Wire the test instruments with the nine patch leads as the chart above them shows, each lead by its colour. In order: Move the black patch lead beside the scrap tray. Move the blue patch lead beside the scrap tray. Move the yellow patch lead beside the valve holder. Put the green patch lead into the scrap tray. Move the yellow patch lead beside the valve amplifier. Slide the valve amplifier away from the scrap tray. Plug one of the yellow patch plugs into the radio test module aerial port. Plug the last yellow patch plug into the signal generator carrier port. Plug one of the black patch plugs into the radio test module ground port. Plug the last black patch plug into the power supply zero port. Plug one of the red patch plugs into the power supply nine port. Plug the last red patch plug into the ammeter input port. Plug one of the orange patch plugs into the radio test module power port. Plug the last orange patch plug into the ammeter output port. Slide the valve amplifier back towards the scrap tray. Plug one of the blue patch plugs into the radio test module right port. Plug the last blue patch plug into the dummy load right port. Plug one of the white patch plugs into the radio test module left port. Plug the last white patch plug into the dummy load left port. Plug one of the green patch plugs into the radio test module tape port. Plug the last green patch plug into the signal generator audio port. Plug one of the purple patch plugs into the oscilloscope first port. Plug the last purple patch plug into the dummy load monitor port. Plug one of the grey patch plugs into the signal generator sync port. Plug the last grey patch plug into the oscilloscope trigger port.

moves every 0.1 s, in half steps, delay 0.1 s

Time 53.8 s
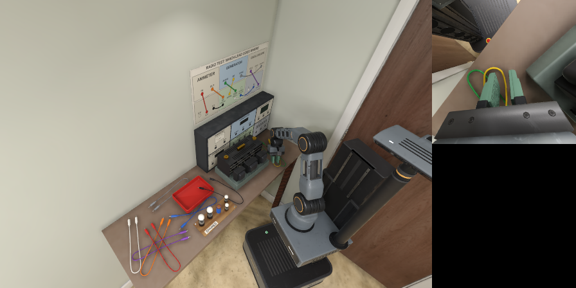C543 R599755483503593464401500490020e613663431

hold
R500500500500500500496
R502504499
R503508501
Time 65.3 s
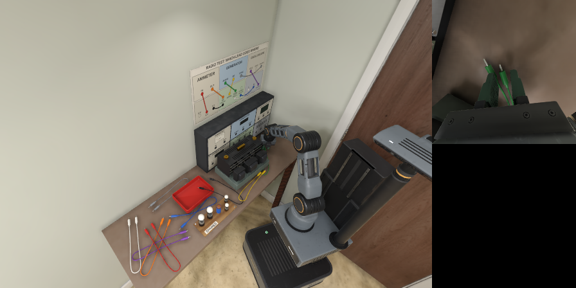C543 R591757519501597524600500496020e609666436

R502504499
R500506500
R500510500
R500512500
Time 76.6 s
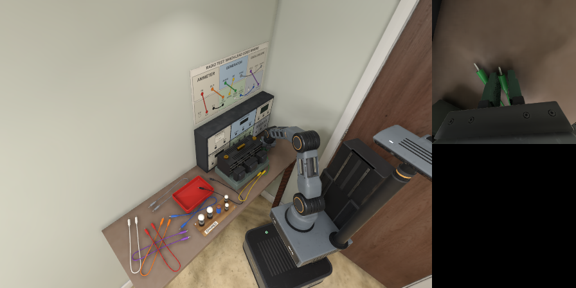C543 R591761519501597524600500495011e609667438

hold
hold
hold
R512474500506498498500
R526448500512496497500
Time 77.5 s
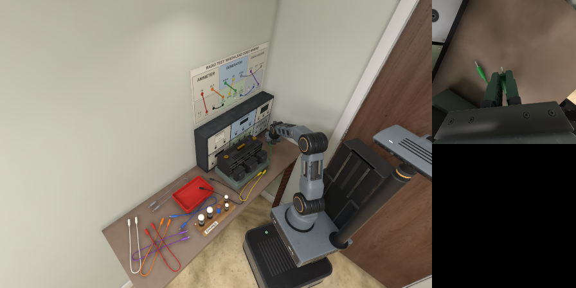C543 R599743521503592538600497499010e614661426

R520400520524496496500
R521384517527498497500
R523366513531498496500
R525348510536496496500
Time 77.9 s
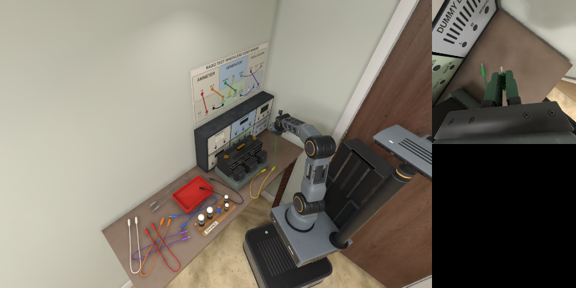C543 R604719525504583555600495501010e616657416

R519336507538496496500
R511332505539496498500
R501330504539496501500
R493326504541496504500
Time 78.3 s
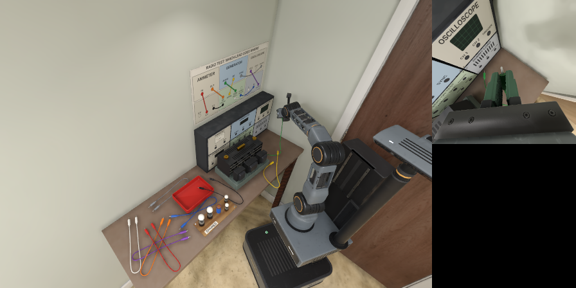C543 R606684526503565576600493502010e619655404

R481324500540496507500
R473326496539496508500
R467326486537494509500
R461330478538492511500
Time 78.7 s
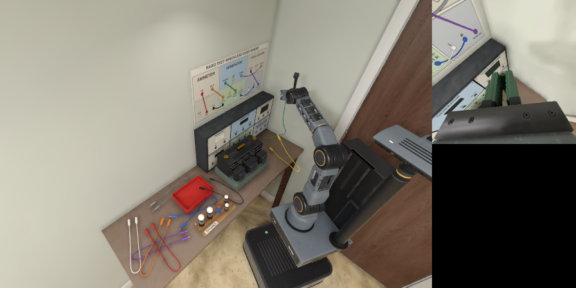C543 R601647525498541591600497504010e619655401

R456332466537490512500
R448334458537488512500
R440342446534486516500
R431352435533482517500
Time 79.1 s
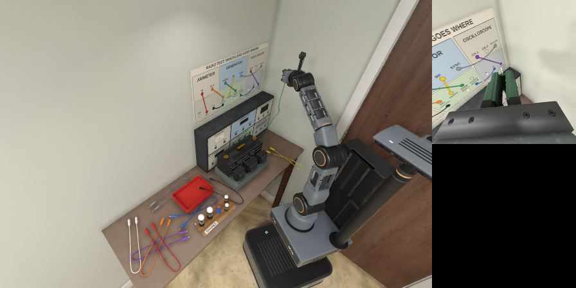C543 R591612517488516598599504512010e618655403

R421370423528478517500
R411388415522474519500
R405408410518472520500
R401422407513470520500
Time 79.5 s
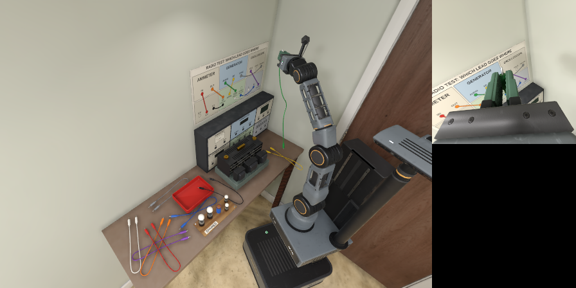C543 R573587499471496596595514530010e615656406

R401440407509468521500
R397454410504466521500
R391474414500466519500
R386492417495466518500
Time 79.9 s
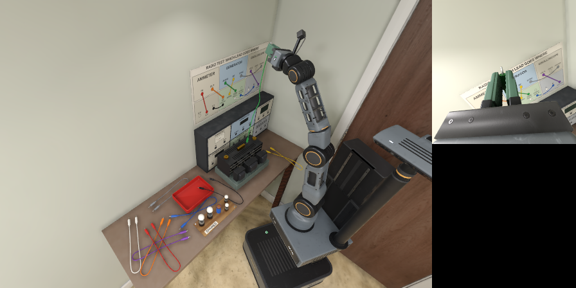C543 R555577482454487588584524548010e610656407

R377512423490466514500
R371526424488466510500
R363540427486468507500
R358550426483470507500
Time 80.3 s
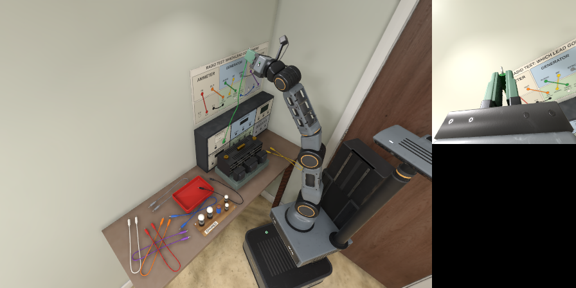C543 R526581464434488574567537565010e601658406

R357560429483472504500
R358568433485474503500
R380564442487478502500
R402562452488482500500
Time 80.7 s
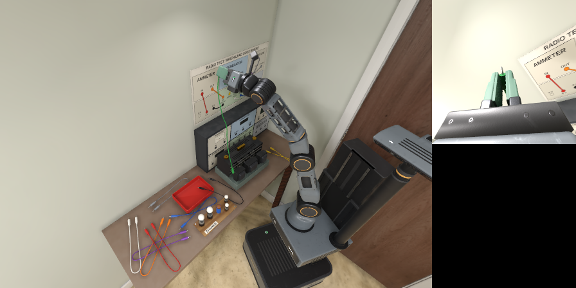C543 R499593450422493563553546571010e591661404

R424556464492486498500
R434552472492490498500
R437550477492492498500
R441550479492492498500
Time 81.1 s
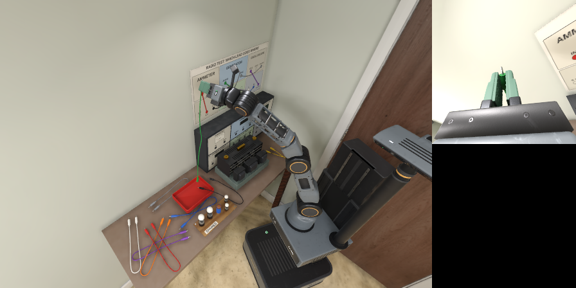C543 R484604443418497557548550572010e587663403

R451540484494494499500
R465528490496494501500
R482516495
hold
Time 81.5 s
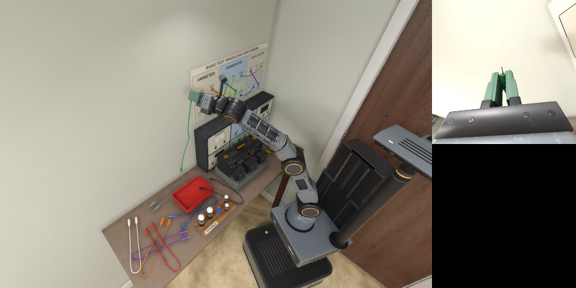C543 R476611441415500553545552572010e584664403

hold
hold
R498500501
hold
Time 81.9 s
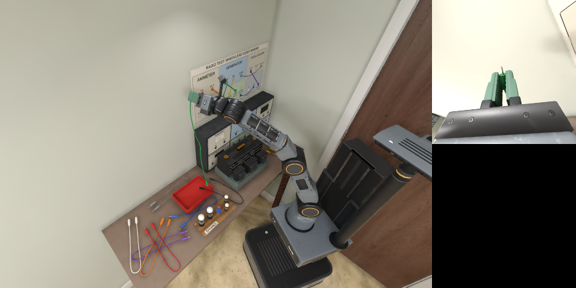C543 R476611441415499553545552572010e584664403

hold
hold
hold
hold
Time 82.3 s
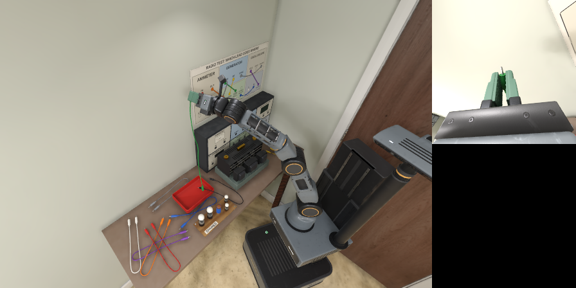C543 R476611441415499553545552572010e584664403

hold
hold
hold
hold
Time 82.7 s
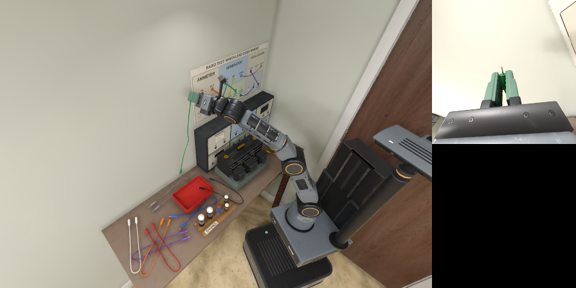C543 R476611441415499553545552572010e584664403

hold
hold
hold
hold
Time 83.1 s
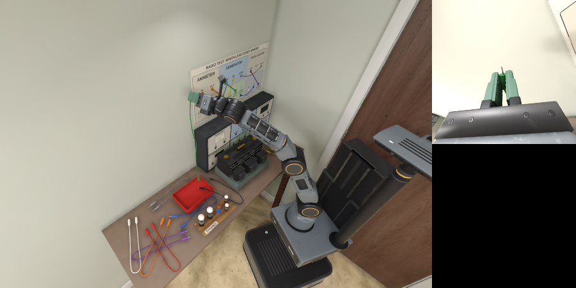C543 R476611441415499553545552572010e584664403

hold
hold
hold
hold
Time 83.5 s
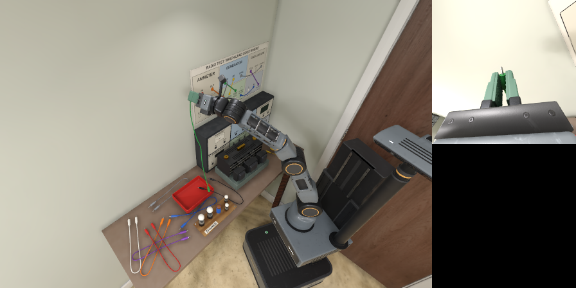C543 R476611441415499553545552572010e584664403

R500508500496502498500
R500516500493504493500
R500520500492504491500
R500520500490504492500
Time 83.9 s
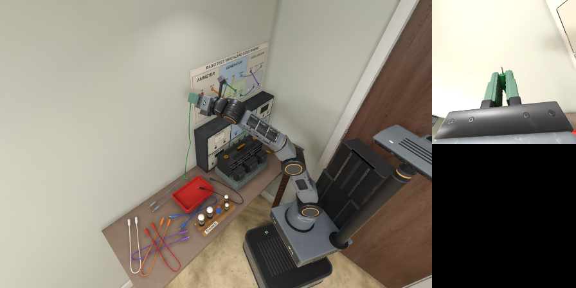C543 R476614441417505555549553569010e583665403

R501520502490504492500
R499520503490504492500
R499522503490504492500
R499522503490504492500
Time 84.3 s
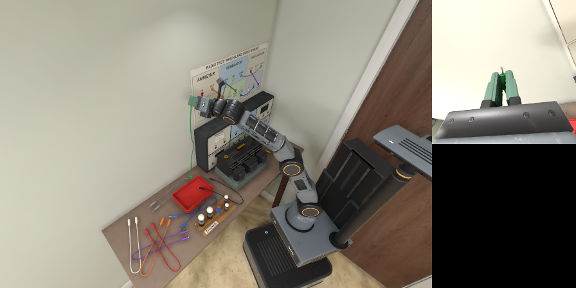C543 R476618442419513557554556564010e581665403

R499522503490504492500
R499522503490504492500
R499522503488504493500
R498524501488504493500
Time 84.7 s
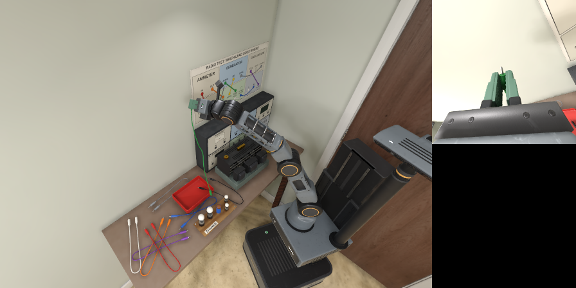C543 R476623442421522558558557558010e579667403

R498530504487506492500
R498542504483510489500
R492570506472516487500
R486598504463522484500
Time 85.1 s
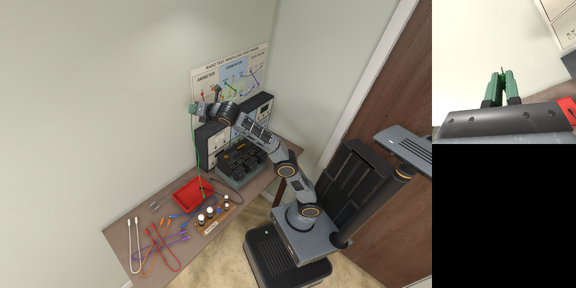C543 R476632443428535559566560545010e576669403

R476620497457528485500
R468632485455532486500
R464636474457532490500
R460636469462534494500
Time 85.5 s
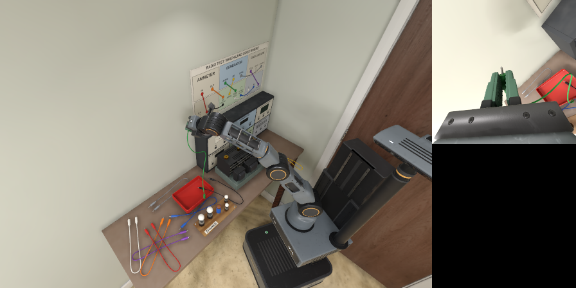C543 R470658440445560558578562510010e567676403

R464634464465534497500
R467630462466534496500
R474630460468534495500
R476636460468534495500
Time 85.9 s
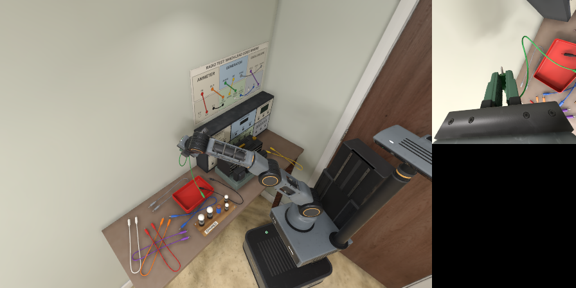C543 R463683434459573555578559479010e561681401

R489638464468536492500
R503636472468538488500
R517638479469540482500
R534636487470542477500
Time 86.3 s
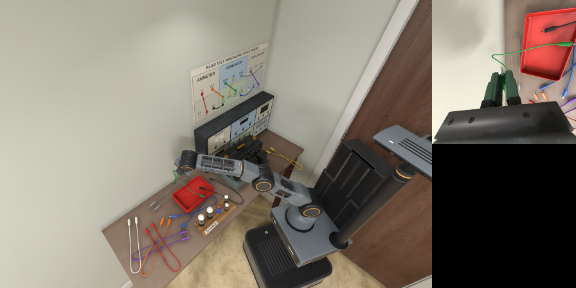C543 R463716426482588544570543443010e554690400

R547634491470544472500
R551630490469546470500
R551624490468544473500
R547610491470542477500
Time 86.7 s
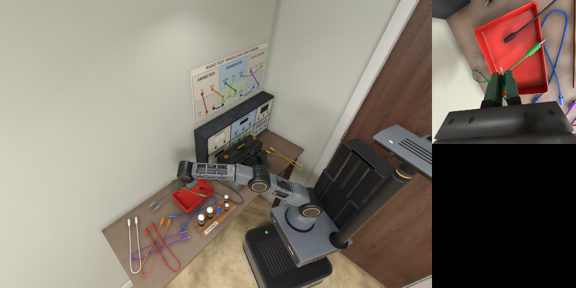C543 R473743424511596524553515416010e552695403

R531584492477532484500
R517558493485522491500
R507530496492510496500
hold
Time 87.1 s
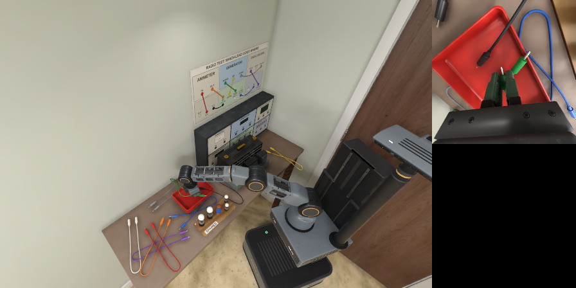C543 R478756423522597509538500407010e550699406

hold
hold
hold
hold
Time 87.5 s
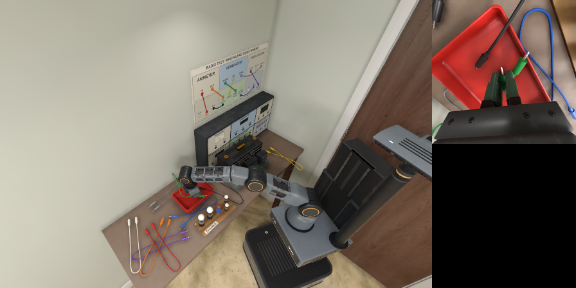C543 R477756422523597509538500407010e550699406

hold
hold
R499480498498506504500
R498458494494512506500
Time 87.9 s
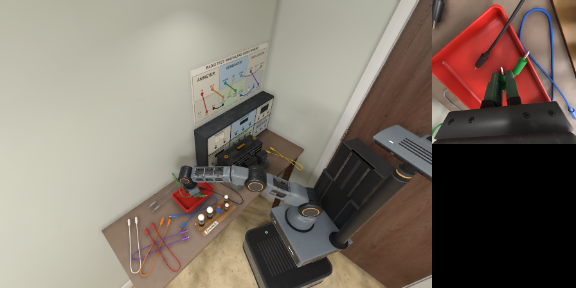C543 R477755422522597508536500407010e550699406

R499444491493518507500
R497444488490526507500
R493454486486532507500
R492472484483536504500
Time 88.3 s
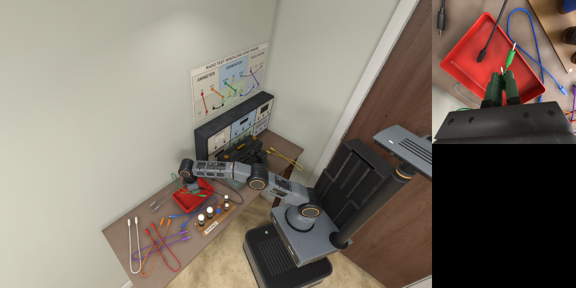C543 R476744420517599498520495402010e552696408

R489488483482538502500
R488496482482540502500
R486500483481540500500
R485504484481538500500
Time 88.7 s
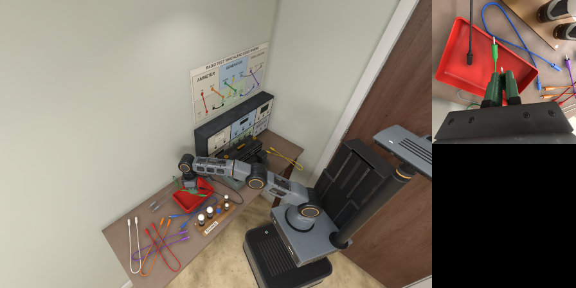C543 R474742416513597481491482402010e551699410

R483520485482538498500
R483534485483536497500
R482550488485530495500
R487556492488522493500
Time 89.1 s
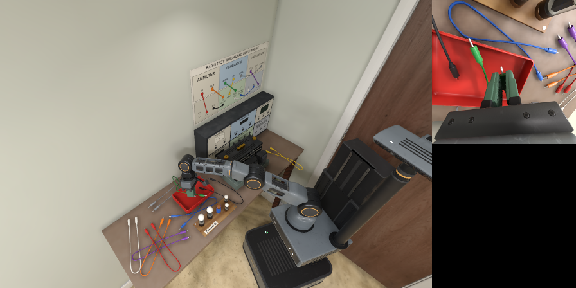C543 R470749413508594467467472410010e549703412

R492554496492514496500
R493544497495510496500
R496524498
hold
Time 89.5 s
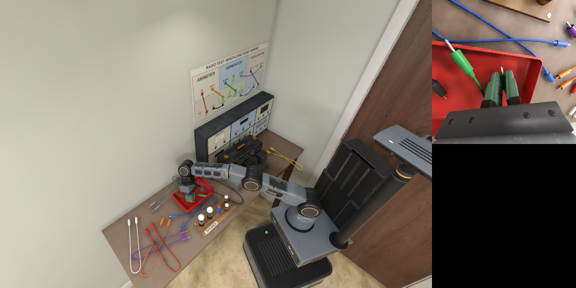C543 R469758412508592462459469414010e547708413

hold
hold
R500500500500500500510
hold
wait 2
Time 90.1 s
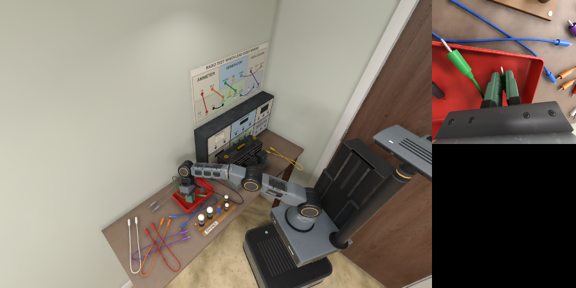C543 R469758412508592463459469414010e548708413

hold
hold
hold
hold
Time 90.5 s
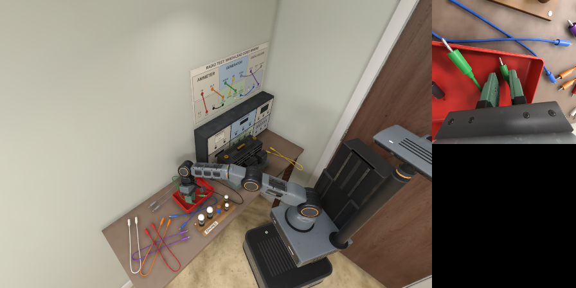C543 R469758412508592463459469414020e548708413

hold
hold
hold
R503476501499502503507
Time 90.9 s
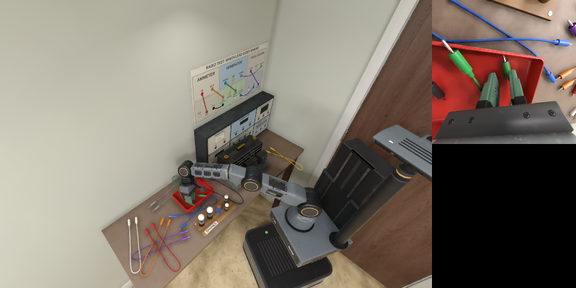C543 R469758412508592463459469414020e547708413

R508450504502504506500
R526420514503504508500
R547406524503502505500
R572398534503500501500
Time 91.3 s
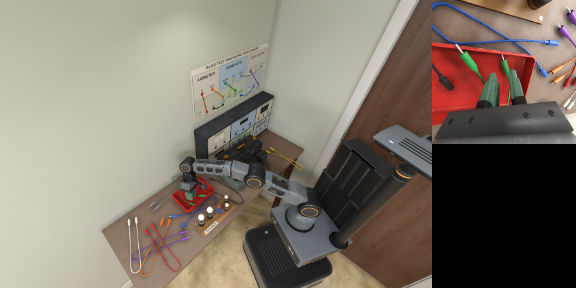C543 R471749413505593463458468415024e552698413

R589404540502500496500
R600414542503500493500
R605420546506498494500
R607426549507500493500
